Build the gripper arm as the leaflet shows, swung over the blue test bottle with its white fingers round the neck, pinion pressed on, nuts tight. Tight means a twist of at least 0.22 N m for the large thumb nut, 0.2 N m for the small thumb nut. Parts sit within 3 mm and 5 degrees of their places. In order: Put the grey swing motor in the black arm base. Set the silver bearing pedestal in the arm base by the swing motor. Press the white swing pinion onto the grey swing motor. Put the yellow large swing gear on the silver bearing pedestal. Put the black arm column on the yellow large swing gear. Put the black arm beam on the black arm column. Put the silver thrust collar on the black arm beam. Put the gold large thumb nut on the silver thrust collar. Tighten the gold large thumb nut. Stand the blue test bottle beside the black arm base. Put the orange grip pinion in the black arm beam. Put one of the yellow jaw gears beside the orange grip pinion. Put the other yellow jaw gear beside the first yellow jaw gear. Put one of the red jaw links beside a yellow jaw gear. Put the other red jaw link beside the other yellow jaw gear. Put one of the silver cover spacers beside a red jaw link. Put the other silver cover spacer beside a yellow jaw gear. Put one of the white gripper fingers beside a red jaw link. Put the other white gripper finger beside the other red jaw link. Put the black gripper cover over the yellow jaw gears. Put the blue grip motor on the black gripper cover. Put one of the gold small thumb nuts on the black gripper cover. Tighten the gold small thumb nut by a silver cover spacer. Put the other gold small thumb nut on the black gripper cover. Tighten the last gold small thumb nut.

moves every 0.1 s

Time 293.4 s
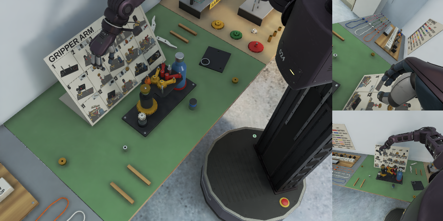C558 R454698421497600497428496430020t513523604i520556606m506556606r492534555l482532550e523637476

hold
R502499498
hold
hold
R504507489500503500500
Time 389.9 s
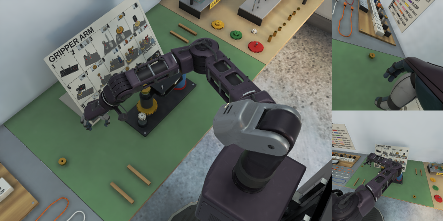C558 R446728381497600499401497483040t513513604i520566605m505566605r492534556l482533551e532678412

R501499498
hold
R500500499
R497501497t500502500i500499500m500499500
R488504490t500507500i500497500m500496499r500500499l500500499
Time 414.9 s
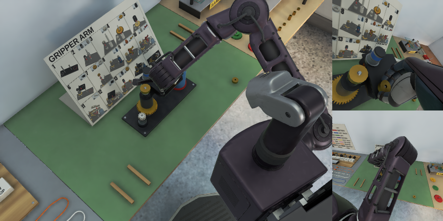C558 R500710409500600500512500599018t512524604i520555605m505555605r492535548l482534543e552628399

R500499499500507500500
hold
hold
hold
R500499499500499500500r500501500
R500499499500496500500t501506498i499497499m500497499
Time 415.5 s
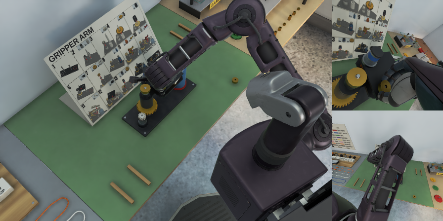C558 R500710409500600500518500598018t512524604i520555605m505555605r492535547l482535542e550628398

R500499499500492500500t500499500i500501500m500501500r500499500
R500499500501483500500t500498500i500502500m500503500r500499500
R500499499500474500500t500497500i500503500m500503500
R501499499500463500500e531505520
R500500499500455500500e542517530
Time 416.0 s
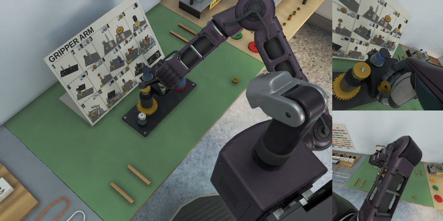C558 R500710409501600500479500598025t512520604i520558605m505558605r492535547l482535542e558628403

R501500500500451500500m500501500r500500502l500499502
R501500500500452501500r500499505
R500500499499451501500i500501500r500499504l500499505e536505512
R500500498499452500500
R499499499500459500500r500500502
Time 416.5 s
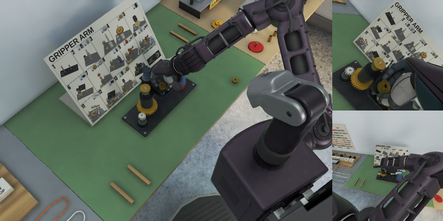C558 R500710409501600500411501545026t512520604i520559605m505559605r492534551l482533547e578633412

R499500499500466501500m501500500
R499499500500470501500r500500502l500500501e508506503
R499499500500471501500r500500502l500500501e516530514
R499499499500468500500l500500501e519551521
R501500500500466500500r500500502l501499502
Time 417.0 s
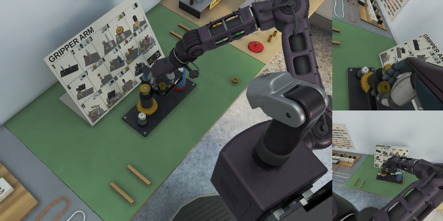C558 R500710409500600500401500487026t512520604i520559605m506559605r492534554l482533549e585644417

R500501500500461500500
R499501498500455500500
R499500498500456500500e477527502
R499499498500462501500
R500500498500475501500
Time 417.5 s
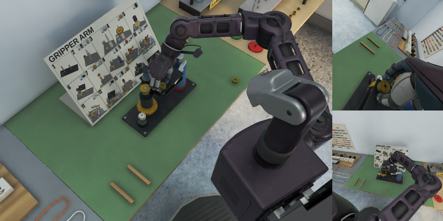C558 R500710409500600500436500424026t512520604i520559605m506559605r492534556l482532550e578661419

R500500499500489500500
R500499499
hold
R499500499501501500500t500502500i500498500m500498500
R499500499501503500500t500504500i500496500m500495500
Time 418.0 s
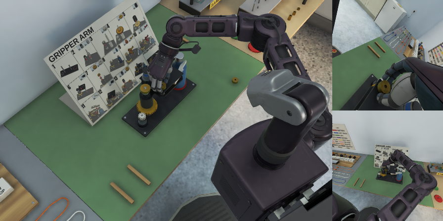C558 R500710409499600500443499418026t512520604i520559605m506558605r492534556l482532550e576662419

R500500499501505500500i500496500
R500500498500510500500t500504500i500496500m500495500e507494501
R500499499500517500500t501501500i499500500m500499499
R500499499500528500500t501507498i499498499m499497498r500500499l500501499
R500500499500537500500t502512497i499496499m499494498r500500497l500500498e521479499
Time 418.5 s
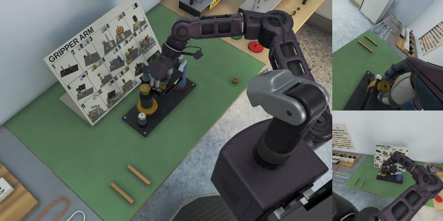C558 R500710409500600500423500436020t512523604i520557605m506556605r492534556l482533550e581659420

R500499498500540500500t502512497i499494499m499493498
R500499498500538500500t502512497i499493499l501500498e506459491
R499499498500536500500i499493498r500500498l501500498
R500499498500534499500r500500498e492459486
R500499498500533499500r500500498l500500498e495484494
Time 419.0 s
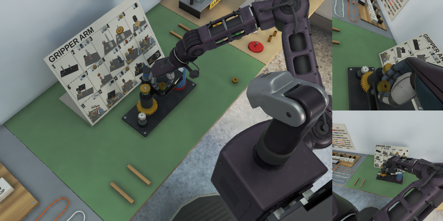C558 R500710409500600500400500499018t511524604i520556605m505554605r492534552l483533547e583639415

R500500498500532500500e499503501
R500499499500536500500t504512497r500500498l500500498
R500499499500545500500
R499499498501550500500r499500498l500501498
R499499498501552500500e461493490
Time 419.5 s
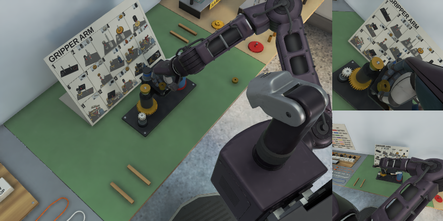C558 R500710409500600500426500567018t512524604i520556605m505555605r492534549l482533544e577639414

R498500499500552500500e453482480
R498499499500553499500t502512497r500501499l500501499e450478472
R499499498501550499500e452478467
R499499499501543499500e460481467
R499499499500530499500
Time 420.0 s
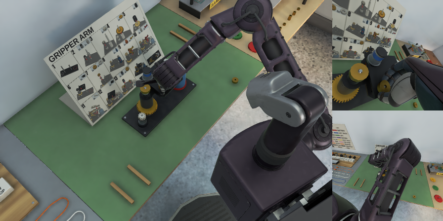C558 R500710409500600500505500600019t511523604i520555605m505554605r492534548l482535543e553629400

R499499499500515499500
Rt503513496r500501499l500501500
hold
hold
R499499499500497500500t502507498i500497499m500497499
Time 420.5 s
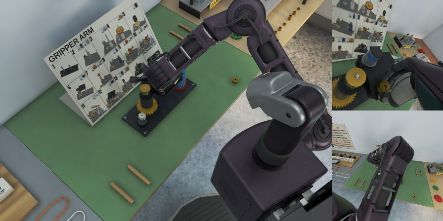C558 R500710409500600500517500598019t511523604i520555605m505554605r492535547l482535543e551629399

R499499499500492500500t500500501i500499500m500499500r500499500l500499500e504496500
R500499499500483500500t500498500i500502500m500502500
R499499498500474500500t500497500i500504500m500504500
R500500498499463499500i500503500e529505520
R500500499499455499500i500501500e542517531
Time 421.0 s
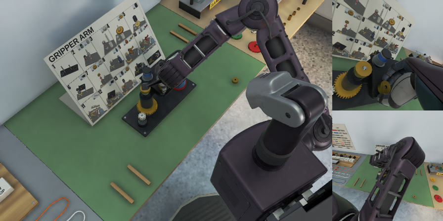C558 R500710409501600500471501596026t511519604i520558605m505558605r492534547l481535543e558628403

R501500500500451500500
R501500500500451501500t501500500m500501500r500500502l501499502
R500500498500451501500i500501500r500500504l501499504
R500500498500452500500m501501500r500499504l500500504e528501506
R500500500500459500500l500499502
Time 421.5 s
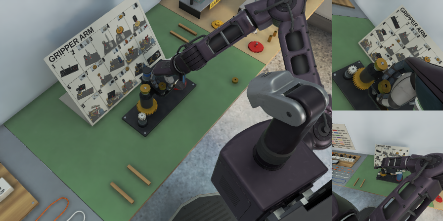C558 R500710409501600501407501537027t512519604i520559605m505559605r492534551l482534547e578633412

R499499500499467500500t501500500r500500504l500500501
R498499500499470501500l500500501e509508505
R498499499500469501500l500500502e518535517
R500499500500467501500r500500502e519552521
R501500500500465500500l501499502
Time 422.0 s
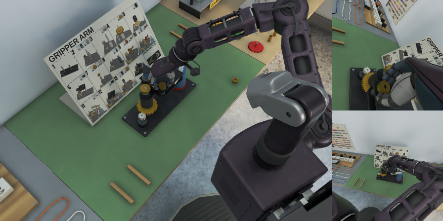C558 R500710409500600500402500480027t512519604i520559605m506559605r492534555l482533549e585644417

R500500499500460500500l501500501
R499500498501455500500
R499500498500457501500
R499500499500462501500e474517499
R500500499500476500500
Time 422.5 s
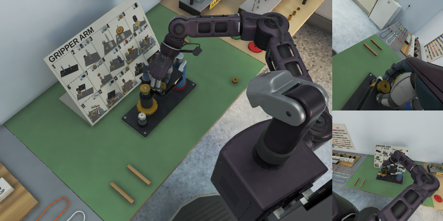C558 R500710409499600499440499420027t512519604i520559605m506559605r492534556l482533550e578661419

R500500498
R500500498501498500500
hold
hold
hold
hold
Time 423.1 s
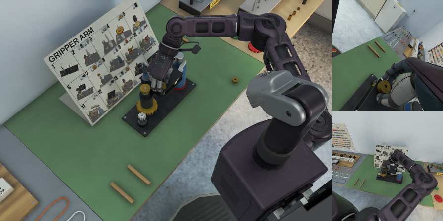C558 R500710409499600500443500418027t512519604i520559605m506559605r492534556l482533550e576662419

R500499499500503500500t500505500i500496500m500495500
R500499499500507500500
R500500499500513500500m500495500
R500500499500520500500t500501500i500501500m500499499
R500500499501531499500t501505499i499498500m500497499r500500499e520482500
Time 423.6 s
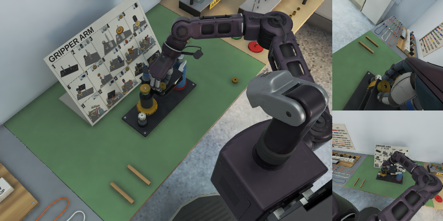C558 R500710409500600500425500434022t512522605i520557605m506556606r492534556l482533550e580660420

R500500499500539499500t502511497i499496499m499494497r500500497l500500498
R500499498500540500500t502513496i499493498m499492497e514466495
R499499498500537501500l500500498e504456490
R499499498500535500500t502512497i499493498r500500498l500500498
R500498498500535500500r500500498e493467488
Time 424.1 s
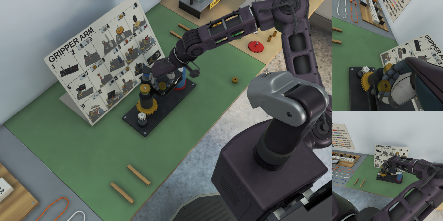C558 R500710409501600500400501497018t512524604i520556605m505555605r492534552l482533547e584641416

R500499498500533500500m500494498r500500498l500500498e498493497
R500499499500534500500i499494499r500500498e498507503
R500499499500541500500
R499499499500548500500r500500498l500501498
R498499499500551500500e467496493
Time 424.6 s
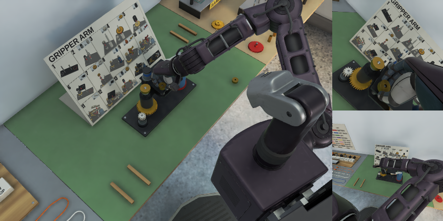C558 R500710409500600499425501566018t512524604i520556605m505555605r492533549l482534544e579640415

R499499499500552500500e458487485
R499499499501552499500r500501499l500501499e452479476
R499499499501552499500e449474468
R499499499501547499500e456477467
R499499499500539499500e464483469
